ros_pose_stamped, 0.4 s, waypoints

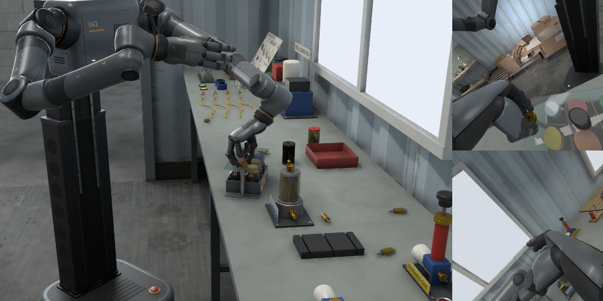R 615 -66 473, -8 97 -22, 100 7 -7, 96, tips 17 -13 122, 29 106 123, 6 107 125, -18 107 121. L 604 82 119, 0 0 -100, 53 85 0, 22, tips 17 -24 124, 25 -61 125, 6 -63 124, -14 -43 56. Base. Camera 1547 -1156 692, -59 73 -33, 78 63 0
right_pose: {position: {x: 0.6146, y: -0.0665, z: 0.4726}, orientation: {x: -0.547, y: -0.556, z: -0.407, w: 0.475}}
right_gripper: {position: 0.0960}
right_thumb: {thumb_x: 0.0168, thumb_y: -0.0127, thumb_z: 0.1219}
right_index: {index_x: 0.0291, index_y: 0.1060, index_z: 0.1235}
right_middle: {middle_x: 0.0056, middle_y: 0.1070, middle_z: 0.1246}
right_ring: {ring_x: -0.0180, ring_y: 0.1068, ring_z: 0.1211}
left_pose: {position: {x: 0.6037, y: 0.0824, z: 0.1194}, orientation: {x: -0.278, y: -0.961, z: -0.001, w: 0.001}}
left_gripper: {position: 0.0219}
left_thumb: {thumb_x: 0.0170, thumb_y: -0.0239, thumb_z: 0.1238}
left_index: {index_x: 0.0248, index_y: -0.0612, index_z: 0.1248}
left_middle: {middle_x: 0.0056, middle_y: -0.0633, middle_z: 0.1244}
left_ring: {ring_x: -0.0135, ring_y: -0.0425, ring_z: 0.0562}
base: {forward: 0.0000, left: 0.0000, turn_left: 0.000}

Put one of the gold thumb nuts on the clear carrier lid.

right_pose: {position: {x: 0.6141, y: -0.0660, z: 0.4729}, orientation: {x: -0.548, y: -0.556, z: -0.407, w: 0.475}}
left_pose: {position: {x: 0.6046, y: 0.0824, z: 0.1203}, orientation: {x: 0.114, y: -0.993, z: -0.002, w: 0.002}}
left_gripper: {position: 0.0368}
left_thumb: {thumb_x: 0.0170, thumb_y: -0.0186, thumb_z: 0.1238}
left_index: {index_x: 0.0260, index_y: -0.0742, index_z: 0.1240}
left_middle: {middle_x: 0.0056, middle_y: -0.0704, middle_z: 0.1243}
left_ring: {ring_x: -0.0135, ring_y: -0.0409, ring_z: 0.0624}
base: {forward: -0.0001, left: 0.0000, turn_left: 0.000}
